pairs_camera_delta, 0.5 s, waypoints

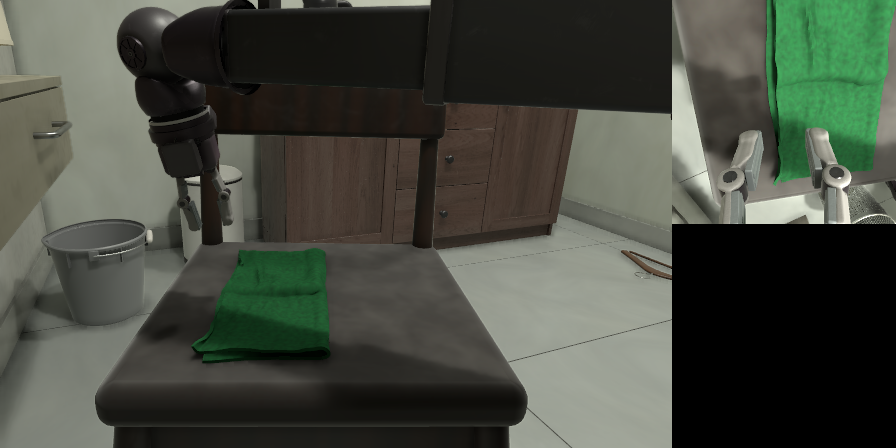R -152 -8 546, 15 88 46, 99 -17 0, 27. Camera 755, 3 -95 -32

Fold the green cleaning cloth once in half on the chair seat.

position x=+11 y=+32 z=-97 rotation rx=-7.2 ry=+1.9 rz=-8.0
